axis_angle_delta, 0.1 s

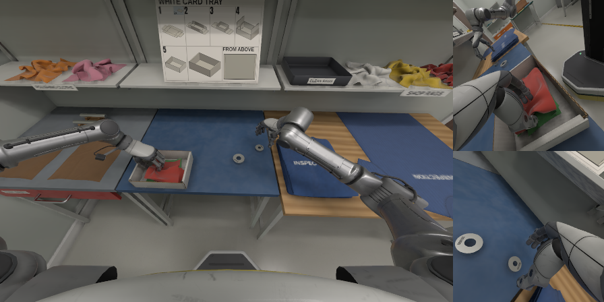R 651 -182 98, 6 3 -100, 90 42 7, 75, tips 11 6 134, 25 97 135, 7 97 135, -11 96 132. L 518 338 48, 0 1 -100, 4 100 1, 37, tips 14 -24 134, 25 -78 136, 7 -77 136, -11 -76 131. Base. Head 0 50. Camera 132 1 630, 64 0 -77, 0 -100 0

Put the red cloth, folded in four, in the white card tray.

right position: 0.0 0.0 0.0; rotation: 1.00 0.02 0.01 0.1; gripper: 7.5; thumb: 0.0 0.0 0.0; index: 0.0 0.0 0.0; middle: 0.0 0.0 0.0; ring: 0.0 0.0 0.0
left position: 0.0 0.5 0.0; rotation: 0.99 -0.10 0.01 2.0; gripper: 3.6; thumb: 0.0 -0.1 0.0; index: 0.0 0.1 0.0; middle: 0.0 0.0 0.0; ring: 0.0 -0.1 0.0
base: 0.0 0.0 0.0
head: 0.1 0.0
